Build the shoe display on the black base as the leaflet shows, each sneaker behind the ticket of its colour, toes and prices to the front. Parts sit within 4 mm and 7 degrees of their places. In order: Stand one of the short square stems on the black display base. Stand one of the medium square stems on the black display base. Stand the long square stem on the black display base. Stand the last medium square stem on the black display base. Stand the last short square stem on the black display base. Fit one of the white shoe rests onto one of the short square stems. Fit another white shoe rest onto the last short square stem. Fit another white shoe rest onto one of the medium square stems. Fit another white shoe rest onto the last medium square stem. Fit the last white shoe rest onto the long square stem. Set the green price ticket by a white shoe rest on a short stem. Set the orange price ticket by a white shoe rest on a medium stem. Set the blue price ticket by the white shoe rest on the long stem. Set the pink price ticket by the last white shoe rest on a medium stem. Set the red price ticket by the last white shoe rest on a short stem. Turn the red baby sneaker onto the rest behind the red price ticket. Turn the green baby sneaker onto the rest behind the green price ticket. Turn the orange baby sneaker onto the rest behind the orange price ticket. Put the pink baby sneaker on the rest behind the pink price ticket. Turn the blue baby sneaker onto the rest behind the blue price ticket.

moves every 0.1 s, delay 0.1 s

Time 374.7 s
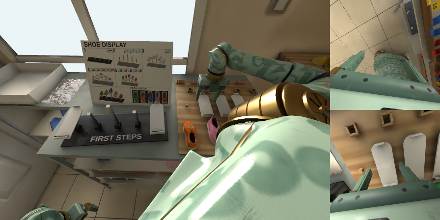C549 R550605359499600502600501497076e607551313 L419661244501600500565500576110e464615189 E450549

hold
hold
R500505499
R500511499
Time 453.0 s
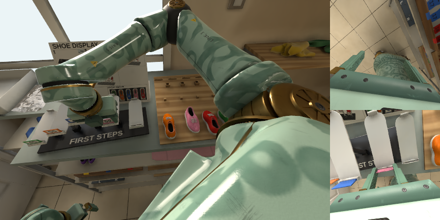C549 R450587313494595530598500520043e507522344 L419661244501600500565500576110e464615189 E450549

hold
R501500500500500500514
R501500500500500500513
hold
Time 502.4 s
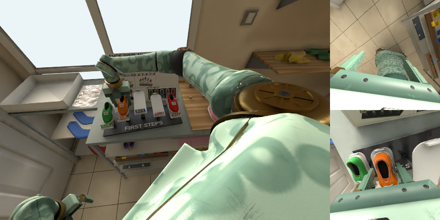C549 R445616360501600500598499517060e516551350 L411662251500600500565500576110e455614195 E450549

R500498500
R500490499
R501480499
R502469500
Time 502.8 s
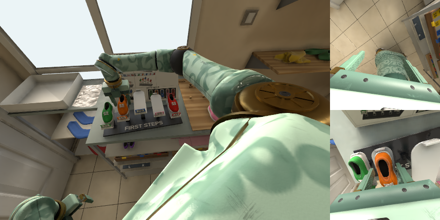C549 R445613360500600500598499517060e516551350 L411662251500600500565500576110e456614195 E450549

R506464500
R520473501
R537486503
R549496504500501500500
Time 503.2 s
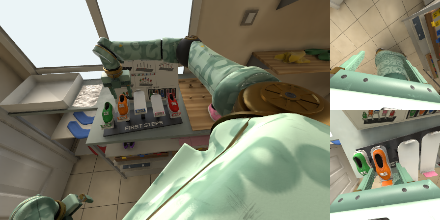C549 R451601361500600501598500517060e521544352 L411662251500600500565500576110e456614195 E450549

R555501504
R557503504
R557503504499501500500
R557504504
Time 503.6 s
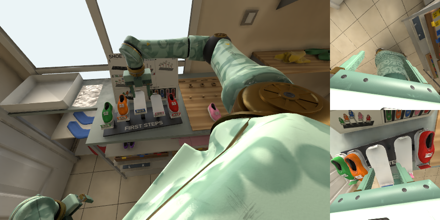C549 R474601363500600501599500516060e543543354 L411662251500600500565500576110e455614195 E450549

R557506504500501499500
R556508504500501499500
R556510504
R556511504500501500500
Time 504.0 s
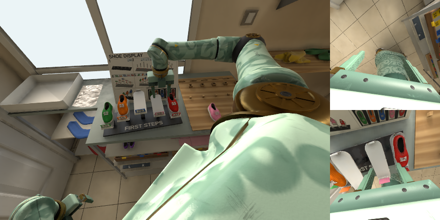C549 R495604364500600501599500515060e566542349 L411662251500600500565500576110e455614195 E450549

R556512504
R556511504
R556511504500501499500
R554513503e533492474
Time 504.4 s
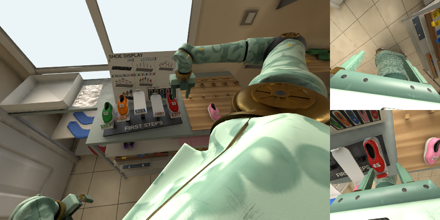C549 R522609366499600501599500514060e585538339 L411662251500600500565500576110e455614195 E450549

R554515503500501500500
R554516504500501500500
R554517504500501500500
R554517504
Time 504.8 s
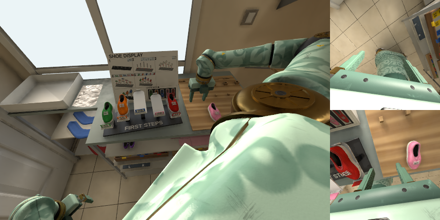C549 R546616368500600501599500513060e598534327 L411662251500600500565500576110e456614195 E450549

R553517504500501500500
R548517503e512499483
R541517503501501499500
R526515502
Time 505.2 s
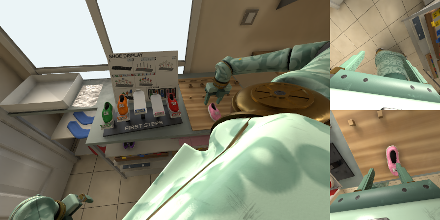C549 R565623369499600501599501512060e604532319 L411662251500600500565500576110e455614195 E450549

R511512500
R502507500
R500502500500500500500
hold
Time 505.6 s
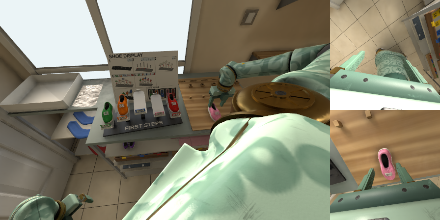C549 R572628369500600501599500511060e605532318 L411662251500600500565500576110e456614195 E450549

hold
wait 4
R499500500
hold
hold
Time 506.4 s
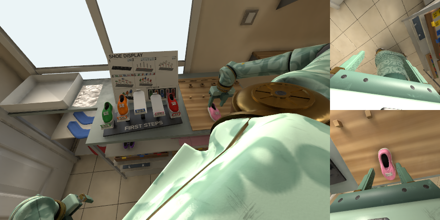C549 R572628370500600501599500511060e604532318 L411662251500600500565500576110e455614195 E450549

hold
R501507499
R502516498
R502524499
R502527500
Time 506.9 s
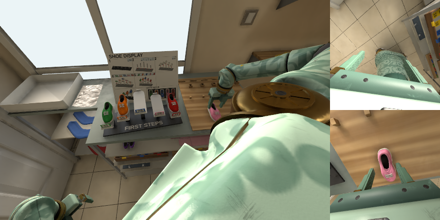C549 R572632369500600501599500511060e603533320 L411662251500600500565500576110e455614195 E450549

R501523500
R500515500
R500506499
hold
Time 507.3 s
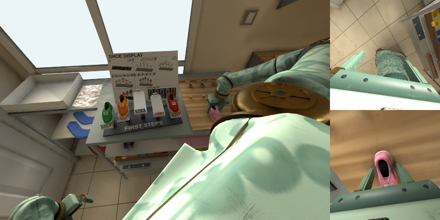C549 R572642369500600501599500511060e600536325 L411662251500600500565500576110e455614195 E450549

hold
R500500500500500500460
R500500500500500500460
R500499500500500500460
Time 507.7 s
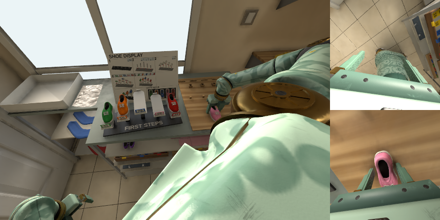C549 R572642369500600501599500511060e600536325 L411662251500600500565500576110e455614195 E450549

R500499500500500500490
R500498500500500500490
R500491500500500500490
R497481499
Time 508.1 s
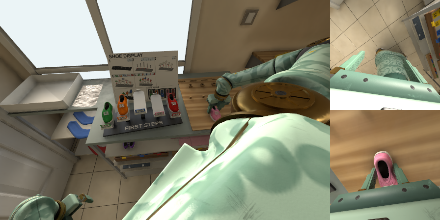C549 R572642369500600501599500511046e600536325 L411662251500600500565500576110e455614195 E450549

R486472499e508496489
R472468499
R460469499499499500500
R453472498499498500500
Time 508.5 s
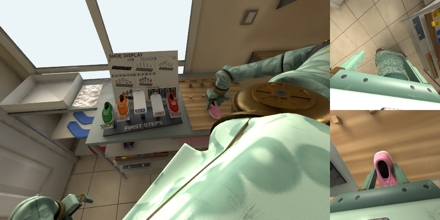C549 R566631369500600502599500511046e602534321 L411661251500600500565500576110e456614195 E450549

R450473499
R450473499500499500500
R451474498499498500500
R450474498
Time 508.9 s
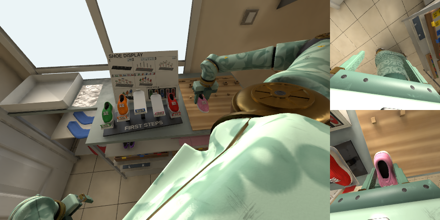C549 R546619369500600501599500513046e598534327 L411661251500600500565500576110e456614195 E450549

R450476498
R449478498500498500500
R447481498
R446485498500498501500
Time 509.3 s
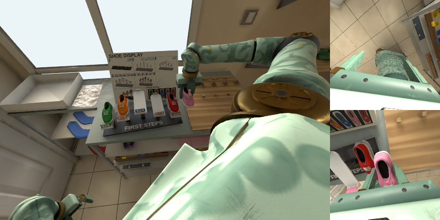C549 R527609368500600500599500515046e588537337 L411661251500600500565500576110e456614195 E450549

R446488499500498501500e460505524
R447491499500498500500e457501522
R450494499e458503518
R458500498500499500500e463506513
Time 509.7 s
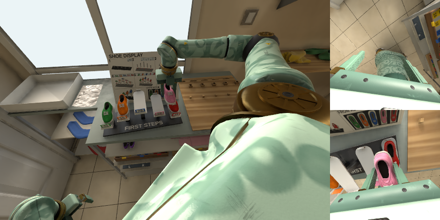C549 R501603368500600500598500518046e570540348 L411662251500600500565500576110e456614195 E450549

R474506498e477505507
R489509499
R498506499
R500502499
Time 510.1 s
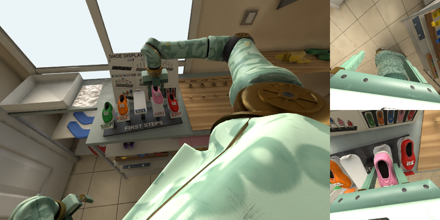C549 R489605367500600500598500519046e559542352 L411662251500600500565500576110e456614195 E450549

hold
hold
hold
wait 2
R500509501
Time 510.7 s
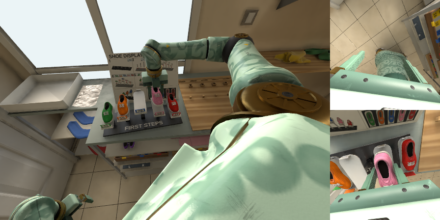C549 R488606367500600500598500519046e559542352 L411662251500600500565500576110e455614195 E450549

R500518501501501500500
R500518501
R500513501
R500509501
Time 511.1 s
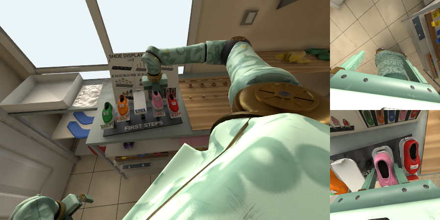C549 R488612368500600501598500518046e558544351 L411662251500600500565500576110e456614195 E450549

R500506502
R500504501
R500504500
R500503500
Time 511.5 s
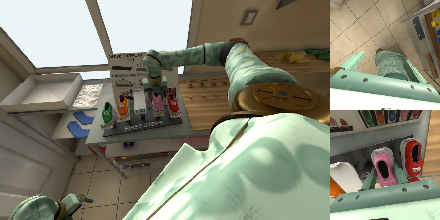C549 R488615368500600501598500518046e558545352 L411662251500600500565500576110e456614195 E450549

R500502501500500500514
R500501501
hold
hold
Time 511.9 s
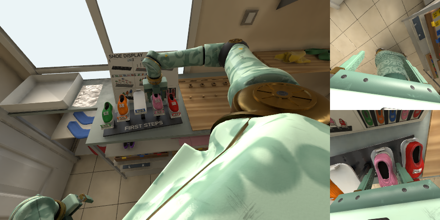C549 R488616369500600501598500518060e557546352 L411662251500600500565500576110e456614195 E450549

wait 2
R500491500
R500481500
R501471499
R502467499500501500500
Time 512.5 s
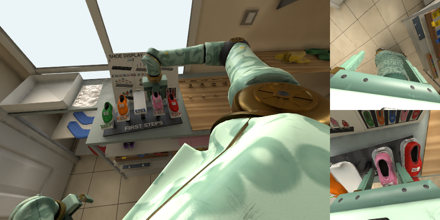C549 R488612369500600501598500518060e558545352 L411662251500600500565500576110e456614195 E450549

R507472499500505500500
R516482500499510499500
R530492499499518499500
R543498499500526500500
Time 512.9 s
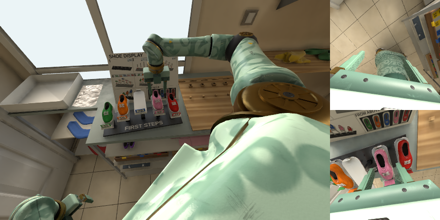C549 R492601369500600501599500511060e562541351 L411662251500600500565500576110e456614195 E450549

R549502498500530500500
R550504498499530500500
R549507498499530500500
R550509499500530500500
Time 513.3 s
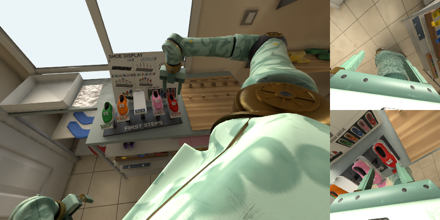C549 R511602368500600500595500469060e579539343 L411662251500600500565500576110e455614195 E450549

R550509498500530500500
R551509498499530499500e531493473
R550509498499530499500e528496472
R549509499500530500500
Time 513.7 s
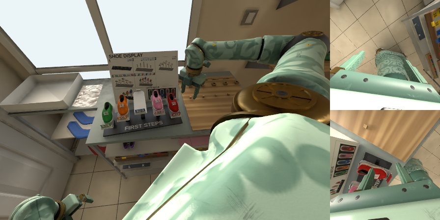C549 R533606367500600500572500430060e594535332 L411662251500600500565500576110e455614195 E450549

R549509498500530500500
R550509498500530500500
R550508498500530500500
R550508499500531500500e516501473
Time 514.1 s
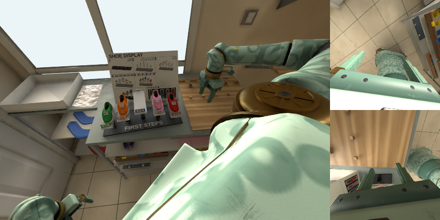C549 R554610367499600500534500406060e604533319 L411662251500600500565500576110e456614195 E450549

R550509499500530500500e514503474
R550509498500530499500e512503476
R550508498500530499500e510505478
R549508498500530500500e508504480
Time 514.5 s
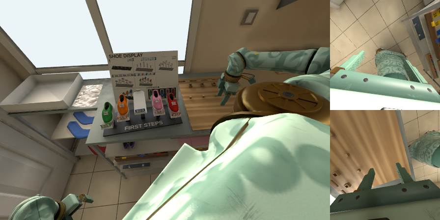C549 R576614366499600500488500401060e610534307 L411662251500600500565500576110e455614195 E450549

R549509498500530500500e506505484
R550508499501530499500e505506486
R550508499501530499500e504508488
R550509498500530500500
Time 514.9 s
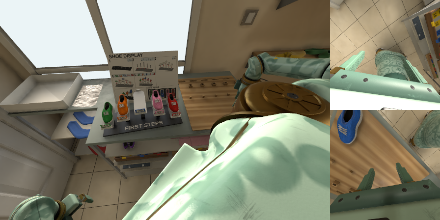C549 R598618365499600500445500416060e613536300 L411662251500600500565500576110e455614195 E450549

R550509498500530500500
R549509499501530499500
R548508499501529499500
R545507499501528499500
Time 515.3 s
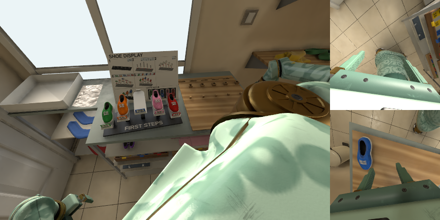C549 R619622365499600501414499449060e614540297 L411662251500600500565500576110e455614195 E450549

R535507499500523499500e497512504
R524508500500516499500
R514509500500508499500
R506509500
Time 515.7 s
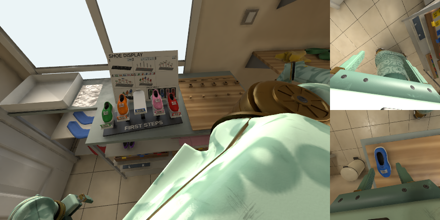C549 R635625364499600501402500482060e613544299 L411661251500600500565500576110e456614195 E450549

R502506500
hold
hold
hold
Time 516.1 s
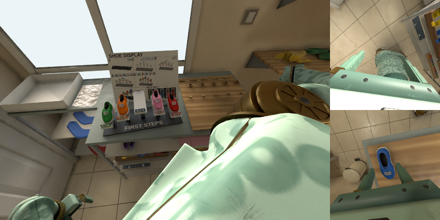C549 R637628364500600501401500484060e612546300 L411661251500600500565500576110e456614195 E450549

R500500500
hold
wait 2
R500508499501499501500
R501517498501498501500
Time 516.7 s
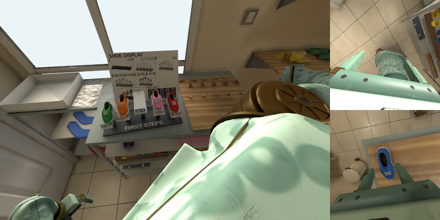C549 R637628364500600501401500483060e612546301 L411661251500600500565500576110e456614195 E450549

R501525498
R500529499
R500525499
R500516500500500499500
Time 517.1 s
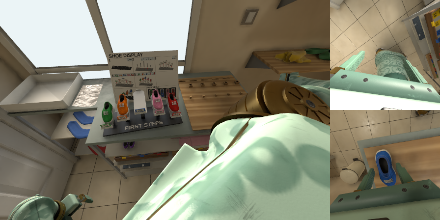C549 R637638364499600502402499482060e611552302 L411661251500600500565500576110e456614195 E450549

R500507499
hold
hold
R500499500500500500460
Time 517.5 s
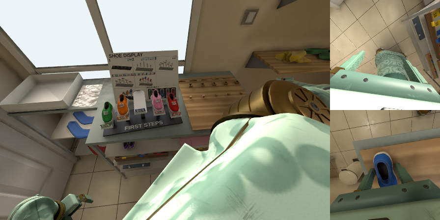C549 R637642363500600502402500482060e610555303 L411661251500600500565500576110e456614195 E450549

R500499500500500500460
R500500500500500500460
R500500500500500500490
R500499500500500500490
R500499500500500500490
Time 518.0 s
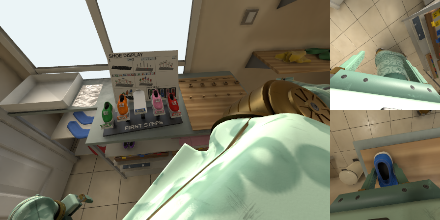C549 R637642364500600502402500482046e610555304 L411661251500600500565500576110e456614195 E450549

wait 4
R500491500
R499483500
R494479499500498500500
R487480499500494501500e506487490
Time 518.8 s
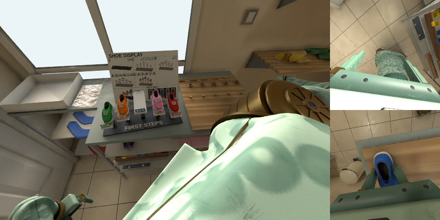C549 R637639364500600502402501482046e611552303 L411661251500600500565500576110e456614195 E450549

R474482499500486501500e507487489
R461484500500478500500e505484489
R454485499499475500500e504484492
R450485500499474501500e502485498
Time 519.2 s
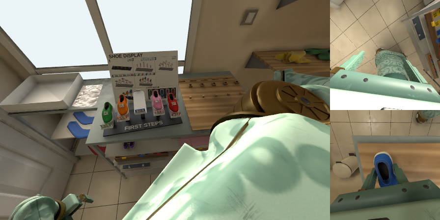C549 R626631364500600502407501462046e613546298 L411662251500600500565500576110e455614195 E450549

R449486499499473501500e501487500
R448486499500472501500e500488503
R449486499500473501500e499489506
R449486500499473500500e497490511
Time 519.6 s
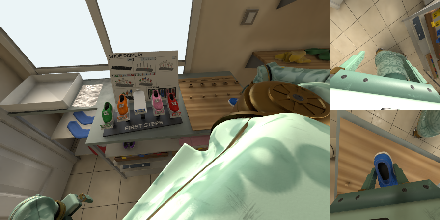C549 R607626363499600501426500433046e614540297 L411661251500600500565500576110e456614195 E450549

R448486500499473500500e495491515
R449486500500473500500e494491516
R449485500500473501500e493493518
R449485499499473501500e492495520
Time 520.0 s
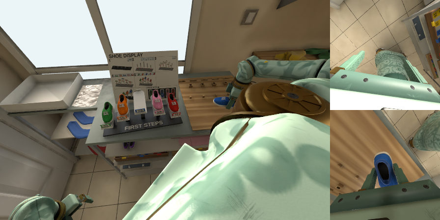C549 R583619363500600501463501407046e612535303 L411661251500600500565500576110e456614195 E450549

R450486499500473500500e489496524
R450486500500473500500e486498527
R449485500500474500500e485501527
R449485499500474500500
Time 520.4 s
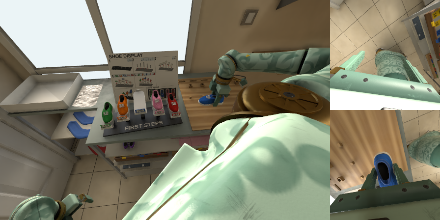C549 R561613363499600500503500400046e608534313 L411662251500600500565500576110e455614195 E450549

R449485499500473501500
R450486499499473501500
R450486500500473500500
R449486500500473500500
